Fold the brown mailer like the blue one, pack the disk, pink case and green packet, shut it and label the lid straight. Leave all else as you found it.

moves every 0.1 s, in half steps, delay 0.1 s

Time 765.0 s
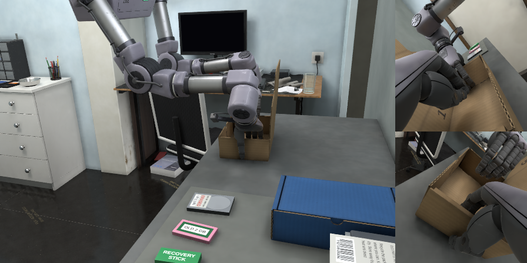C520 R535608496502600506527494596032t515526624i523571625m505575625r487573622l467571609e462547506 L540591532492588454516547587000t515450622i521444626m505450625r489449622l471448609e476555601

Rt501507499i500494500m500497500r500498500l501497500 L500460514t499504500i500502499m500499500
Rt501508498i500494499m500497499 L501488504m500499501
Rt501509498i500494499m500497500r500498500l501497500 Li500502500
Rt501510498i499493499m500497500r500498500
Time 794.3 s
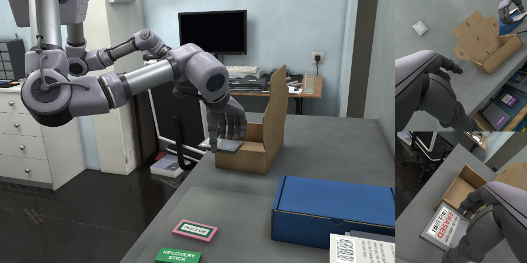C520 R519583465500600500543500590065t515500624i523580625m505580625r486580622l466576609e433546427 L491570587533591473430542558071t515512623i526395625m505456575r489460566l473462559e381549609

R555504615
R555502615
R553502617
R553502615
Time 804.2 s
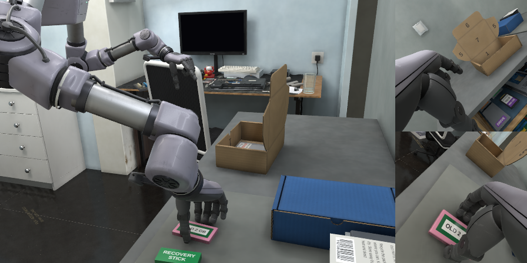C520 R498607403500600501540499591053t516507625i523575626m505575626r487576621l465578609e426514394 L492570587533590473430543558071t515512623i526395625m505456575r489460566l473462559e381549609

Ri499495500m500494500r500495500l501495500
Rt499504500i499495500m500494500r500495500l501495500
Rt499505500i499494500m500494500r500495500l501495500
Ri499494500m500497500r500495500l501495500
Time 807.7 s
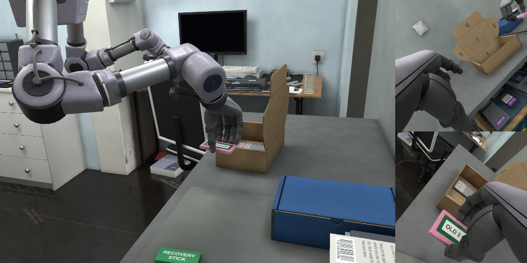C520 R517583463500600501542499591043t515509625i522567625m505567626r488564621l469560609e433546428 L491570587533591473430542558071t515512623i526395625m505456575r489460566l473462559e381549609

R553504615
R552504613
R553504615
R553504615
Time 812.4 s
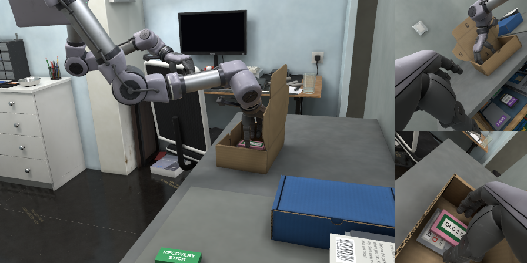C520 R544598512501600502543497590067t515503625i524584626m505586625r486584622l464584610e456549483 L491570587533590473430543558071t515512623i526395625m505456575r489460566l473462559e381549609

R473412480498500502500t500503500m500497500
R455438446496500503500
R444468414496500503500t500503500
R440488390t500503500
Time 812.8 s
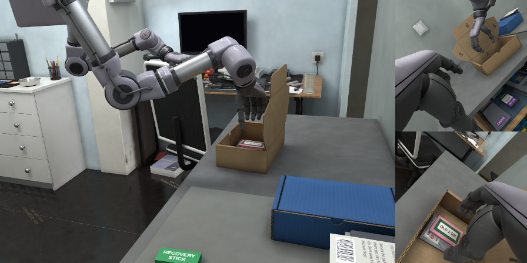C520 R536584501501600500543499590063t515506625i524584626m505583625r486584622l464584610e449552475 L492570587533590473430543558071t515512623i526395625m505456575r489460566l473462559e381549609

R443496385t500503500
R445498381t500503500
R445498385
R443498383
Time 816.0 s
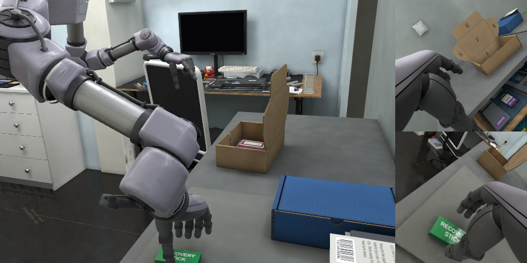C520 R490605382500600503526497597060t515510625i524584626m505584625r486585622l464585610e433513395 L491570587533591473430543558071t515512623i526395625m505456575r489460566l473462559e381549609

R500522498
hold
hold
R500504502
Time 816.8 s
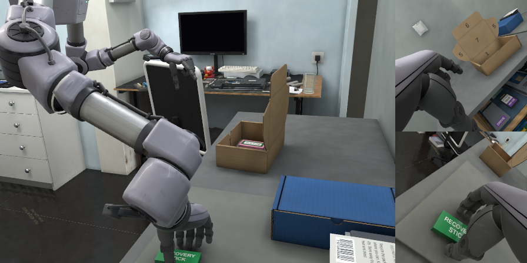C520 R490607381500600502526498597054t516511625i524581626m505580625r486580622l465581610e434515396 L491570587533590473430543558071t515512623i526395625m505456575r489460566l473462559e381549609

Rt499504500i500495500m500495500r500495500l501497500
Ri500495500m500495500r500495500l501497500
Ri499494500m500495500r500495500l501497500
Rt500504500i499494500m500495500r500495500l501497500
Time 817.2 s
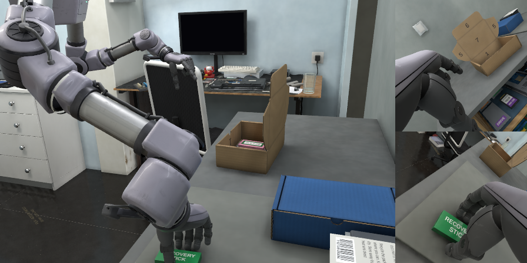C520 R490607381500600502526498597048t515511625i523575626m505573625r487574622l466577610e434515396 L491570587533590473430543558071t515512623i526395625m505456575r489460566l473462559e381549609

Rt500505500i499494500m500495500r500495500l501497500
Ri499494500m500495500r500495500l501497500
Rt500506500i499494500m500495500r500495500l501497500
Ri499493500m500495500r500495500l501497500
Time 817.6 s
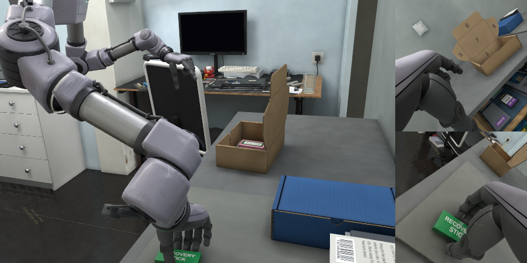C520 R490607381500600502526498597040t515512625i522567626m505567625r487568622l466573610e434515396 L491570587533590473430543558071t515512623i526395625m505456575r489460566l473462559e381549609

Rt500507500i499493500m500495500r500495500l501496500
Rt500508499i499493499m500495500r500495500l501496500
Rt500509499i499493499m500495500r500495500l501495500
Rt500504500i500498500m500495500r500495500l501494500
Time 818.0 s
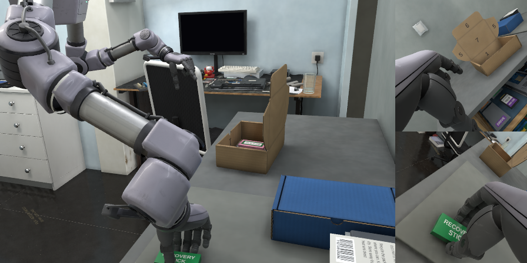C520 R490607381500600502526498597033t515513625i522560626m505561626r488562622l468568610e434515396 L491570587533590473430543558071t515512623i526395625m505456575r489460566l473462559e381549609

Rt500511499i500496499m500499499r500498500l502493500
Rt501518497i499493497m500499498r500498499l502491500
Rt501525496i499491497m500498498r500497499l502492499
Rt501523496i499490497m500496499
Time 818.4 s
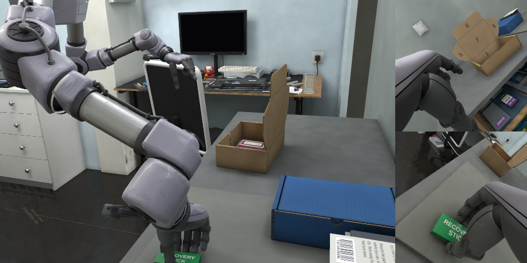C520 R490607381500600502526498597031t515515625i522560626m505561625r488561622l470558610e434515396 L491570587533590473430543558071t515512623i526395625m505456575r489460566l473462559e381549609

Ri499490496r500497499
Rm500496498
hold
hold
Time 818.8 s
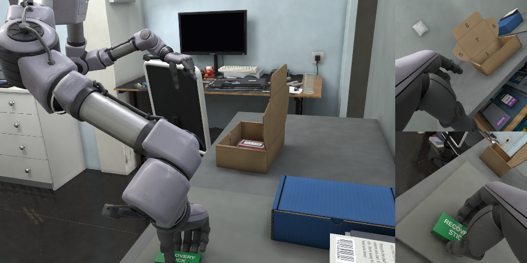C520 R490607382500600502526498597031t515515625i522560625m505561625r488561622l470556609e434515396 L491570587533590473430543558071t515512623i526395625m505456575r489460566l473462559e381549609

hold
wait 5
R500476502
R503446506
R510414515500500498500
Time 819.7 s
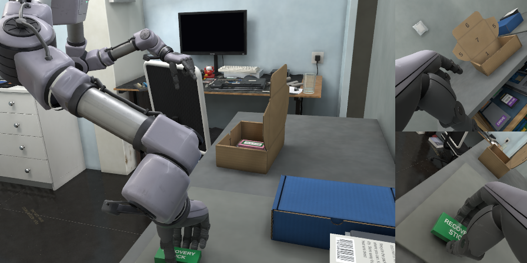C520 R491602382500600502526498597030t515515625i522560625m505561625r488561622l470556609e432509393 L491570587533590473430543558071t515512623i526395625m505456575r489460566l473462559e381549609

R517400534
R521414557
R524438573502504502500
R527466591502508502500
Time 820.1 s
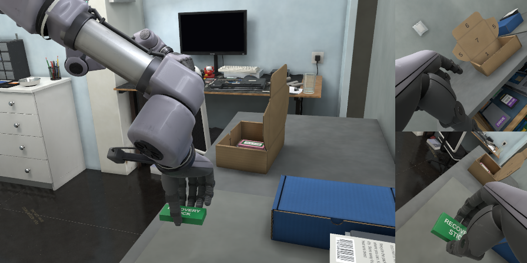C520 R495585392501600502527498596030t515515625i522560625m505561625r488561622l470556609e440479385 L492570587533590473430543558071t515512623i526395625m505456575r489460566l473462559e381549609

R530486611500510502500
R528498613500508502500
R527500605500508500500
R530500597500508498500
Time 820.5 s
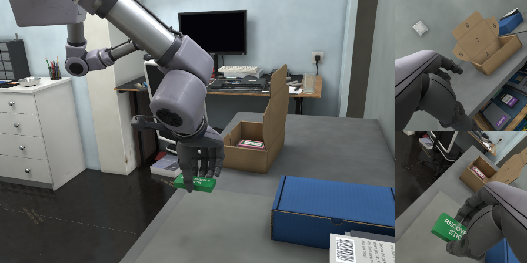C520 R500583415499600501533499595030t515515625i522560625m505561625r488561622l470556609e443474386 L491570587533591473430542558071t515512623i526395625m505456575r489460566l473462559e381549609

R532498600500508498500
R532500600500510498500
R535500604500510498500
R538500613500510498500
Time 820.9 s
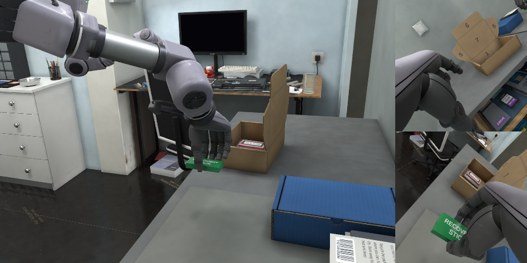C520 R507583436500600501538499592030t515515625i522560625m505561625r488561622l470556609e428505390 L491570587533591473430542558071t515512623i526395625m505456575r489460566l473462559e381549609

R541502619498510498500
R547502620m500496499r500496498
R553504619
R555506619500502500500
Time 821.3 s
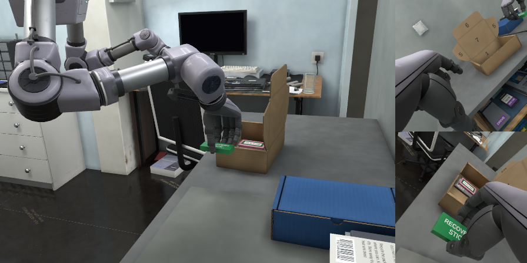C520 R517583462500600500543500590030t515515625i522560625m505561625r488561622l470556609e431542421 L491570587533591473430542558071t515512623i526395625m505456575r489460566l473462559e381549609

R553508615
R553506615
R558514608
R561532592504498497500
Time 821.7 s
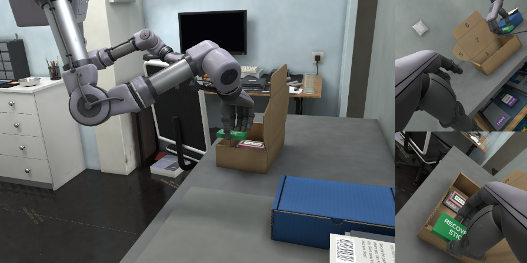C520 R529585486500600500543500590030t515515625i522560625m505561625r488561621l470556609e443554457 L491570587533591473430542558071t515512623i526395625m505456575r489460566l473462559e381549609

R548534559
R524518525502500498500
hold
hold
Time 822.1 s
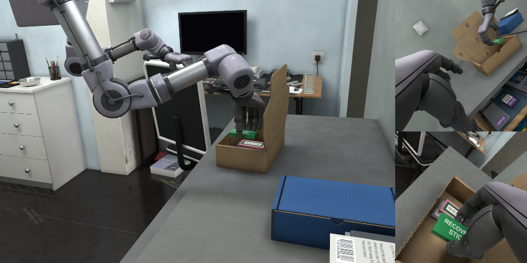C520 R535589494501600502543498590030t515515625i522560625m505561625r488561621l470556609e448553467 L491570587533590473430543558071t515512623i526395625m505456575r489460566l473462559e381549609

hold
hold
R500526498
R500552498
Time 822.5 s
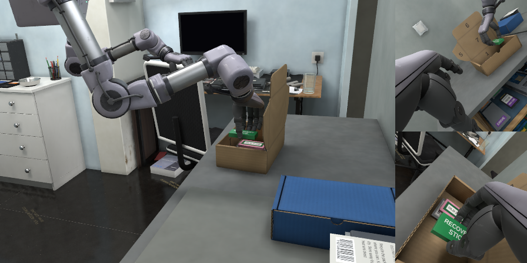C520 R535591494501600502543498590030t515515625i522560625m505561625r488561621l470556609e448553466 L492570587533590473430543558071t515512623i526395625m505456575r489460566l473462559e381549609

R498564498
R500560500
R500548500
R500536500
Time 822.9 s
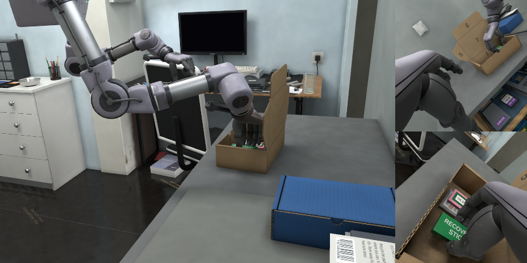C520 R535604494501600502543498590030t515515625i522560625m505561625r488561621l470556609e447553467 L491570587533591473430543558071t515512623i526395625m505456575r489460566l473462559e381549609

R500528500
R500522500
R500512500
hold
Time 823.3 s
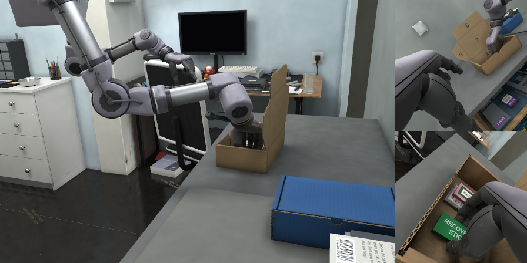C520 R535609493501600502543497590030t516515625i522560625m505561625r488561621l470556609e447553467 L491570587533590473430543558071t515512623i526395625m505456575r489460566l473462559e381549609

hold
R500500498t500510499i500495499m500498500r500499499
Rt500499500i500499500m500499500r500499500
R499500496i500501500m500501500r500501500l500501500
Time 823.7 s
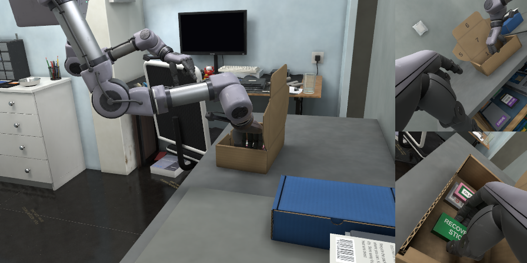C520 R535609493501600502543498590032t516514625i522561626m505562626r488562621l470556609e447553467 L491570587533590473430543558071t515512623i526395625m505456575r489460566l473462559e381549609

hold
R497500496t500501500i500501500m500502500r500501500l500502500
Rt500499500i500501500r500501500l500502500
R499502496t500496500i501505500m500505500r500505500l499505500
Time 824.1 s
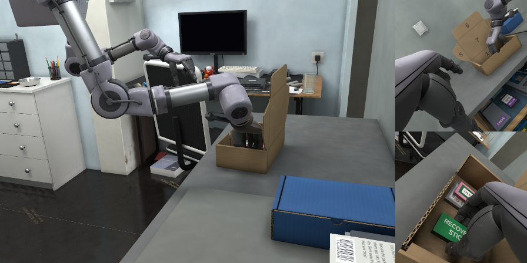C520 R535609493501600502543498590035t516513625i522563626m505563626r488563622l470558609e447553467 L491570587533590473430543558071t515512623i526395625m505456575r489460566l473462559e381549609

R499502496t500494499i501512499m500511499r499510500l498510500
Rt499491500i502516500m500513500r499515500l497516501
R497500496t499493500m500511500r499511500
Rr499507500l498512500
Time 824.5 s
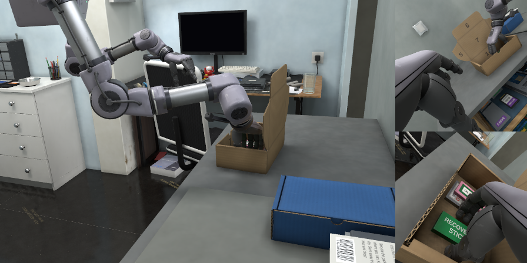C520 R535609492501600502543498590057t515505624i523578626m505577625r487577622l466573610e447553466 L492570587533590473430543558071t515512623i526395625m505456575r489460566l473462559e381549609

R498500498t500500499m500503500
R500500498t500503500
R500494498t500504500
R500462498t500504501
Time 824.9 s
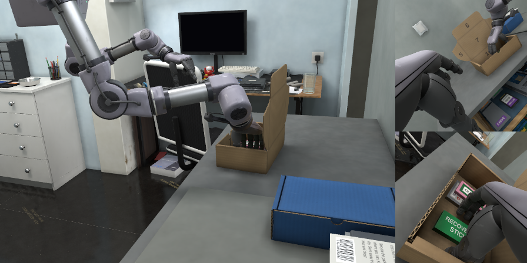C520 R534608491501600502543498590058t515507624i523580626m505580625r486580622l465580609e446553465 L491570587533590473430543558071t515512623i526395625m505456575r489460566l473462559e381549609

R498426500t500503500i500498500m500498500r500498500l500498500 Lt500498500i500505501
R498412502502498500500t500505500i500495500m500495500r500495500l501495500 L504498501498500500500t500495501i499509501
R493420507504496499500t500505500i499495500m500495500 L512494502494500503500t500493501i499510501
R478446526510490498500t500505500i499494500m500495500r500495500l501495500 L532486509479502509500t499491501i499510500
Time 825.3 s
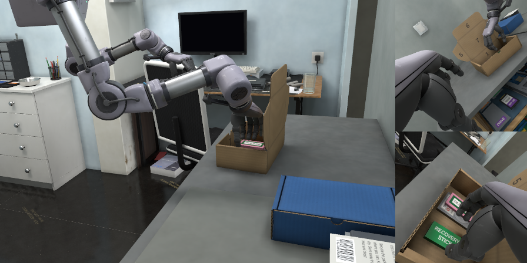C520 R534592492502600504541496591048t515512624i523576626m505575625r487576622l466576609e446553464 L492570587532590471430543557062t515507624i525405626m505456575r489460566l473462559e382549610

R461472545516484497500t500505500i499494500m500495500r500495500l501495500 L551478516464504514500t499490501i499510500
R454484556520480497500t500505500i499494500m500495500r500495500l501495500 L563472524458504517500t500489500i499510500
R454486556521478495500t500505500i499493500m500495500r500495500l501495500 L566472522458504519500t500489500i499510500
R454486554521478495500t500505500i499493500m500495500r500495500l501495500 L566472518458502517500t500490500i499510500
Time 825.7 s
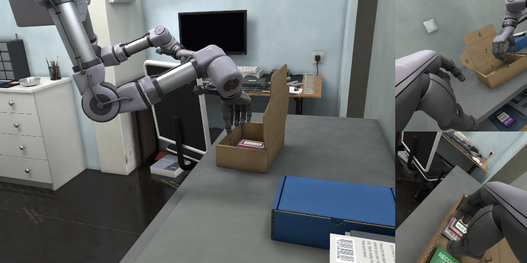C520 R525586503504599517528483594035t515518624i522568626m505569625r487570622l467569609e440555466 L504564590520582446426549546042t515494625i524418626m505456575r489460566l473462559e398547620

R452488554522478497500t500505500i499493500m500495500r500495500l501495500 L566472520456502517500t500490500i499510500
R452488556522478497500t500505500i499493499m500495500r500495500l501495500 L564476520456504519500t500491500i499510500
R454488556520478497500t500505500i499493499m500495500r500495500l501495500 L566476518456504517500t500492500i499506500
R454486554520480497500t500506500i499494500m500495500r500495500l501495500 L564478518458502517500t500492500i500504500
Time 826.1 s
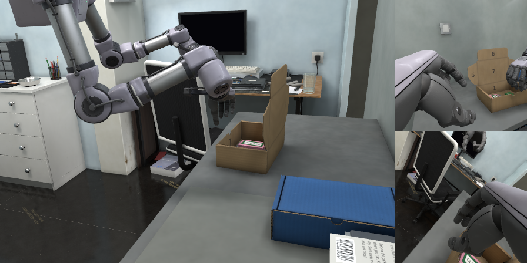C520 R515583515503595531512468594021t515524625i521559625m505563625r488563622l469563609e434556470 L518558593509561422420551531024t515482625i523430626m505456575r489460566l473462559e417544621

R456488552520480497500t500506500i500495500m500495500r500495500l501495500 L561480517460502516500t500498499i499506499m500500499
R472492531514488498500t500506500i500495500m500495500r500495500l501495500 L538488510475502510500t501489497i499514496m500500497r500500498l500500498
Rt500506500i500495500m500495500r500495500l501495500 Lt500498500i500499500m500501500r500500501l500500501
Rt500506500m500495500r500495500l501494500 Lt500497500i500499500m500500501r500500501l500500501
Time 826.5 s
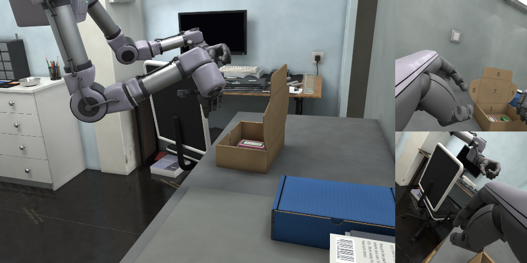C520 R508581523502591541503459591008t515532625i521553626m505556626r488557622l470557610e431557473 L526554595503545411417550523011t516474623i522439624m505457573r489460565l473462559e429541620

R500502500t500506500m500494500r500495500 Lt500502501i501492502
Rt500506500r500496500 B500500499
Rt500506500r500497500 B502503493
Rt500506500 L500500500 B505508482
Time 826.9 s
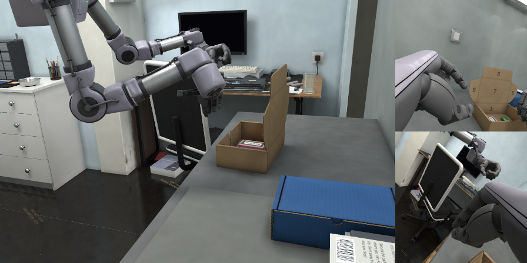C520 R508582522502591541504459591000t515538625i521551626m505551626r489552622l471552609e431557473 L527555595503546411417550523017t515475624i522431626m505456574r489460566l473462560e429541621

Rt500505498i500497499m500499499 B509513468
Rt501511495i499494497m500497498 B512517455
Rt500505498i500496498m500499499 B515522444
Ri500497499 B518525435
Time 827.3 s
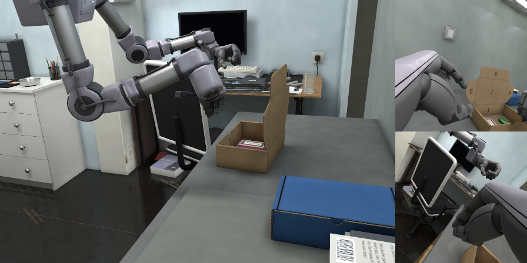C520 R511582517507591540515459590000t515541624i521551625m505550625r489551622l471552609e428557478 L538555586492546411420550533017t515475624i522431626m505456574r489460566l473462560e445541624

Rt501503499i500497499 B520527430
Rt501504499m500499500 B521529424
B521529423
B521529424
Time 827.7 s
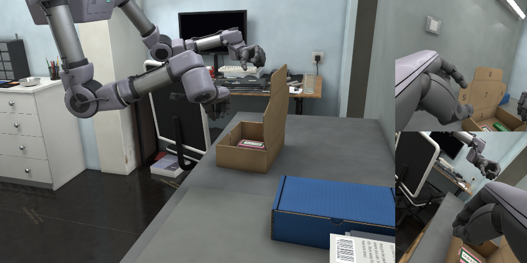C520 R514582506515591538534459584000t515541624i521551625m505550625r489551622l471552609e425557486 L556554568473546415429550550017t515475624i522431626m505456574r489460566l473462560e473541625

B520528428
B518525434
B516522444
B513518454
